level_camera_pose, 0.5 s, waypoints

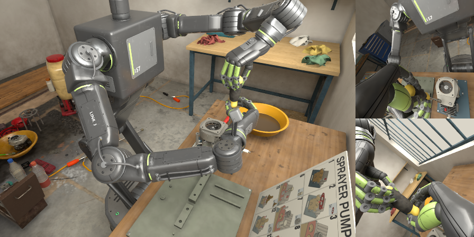R 169 388 598, -23 0 97, 97 0 23, 18, tips 15 30 124, 23 63 125, 6 63 125, -10 41 63, -21 39 58. L 167 326 614, -1 100 -1, 99 2 14, 14, tips 14 -31 124, 22 -54 125, 6 -67 127, -15 -56 123, -28 -55 109. Base. Camera 1476, -1 60 80, 100 2 0
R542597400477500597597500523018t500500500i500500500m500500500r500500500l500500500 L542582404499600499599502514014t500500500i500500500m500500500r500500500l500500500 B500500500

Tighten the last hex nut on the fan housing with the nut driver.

R542597400476501597597500524003t503528489i498486495m500487494r500500496l501501496 L542582404499600499599502514000t503460480i497516492m499526486r504512494l500499500
